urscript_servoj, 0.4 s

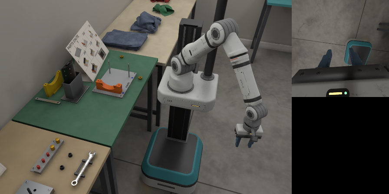R joints -46 33 105 0 42 34, 429 375 137, 0 0 -100, 20 -98 0, 49. Torso joints 577. Base. Camera 1314 138 1134, -72 -21 -66, -28 96 0
servoj([-0.7945, 0.5797, 1.8326, -0.0040, 0.7254, 0.5922])
rq_move(142)
set_torso([0.577])
set_base([0.000, 0.000, 0.0000])

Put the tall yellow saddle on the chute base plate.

servoj([-0.7904, 0.5799, 1.8304, -0.0027, 0.7292, 0.5871])
set_base([0.030, -0.001, -0.0384])
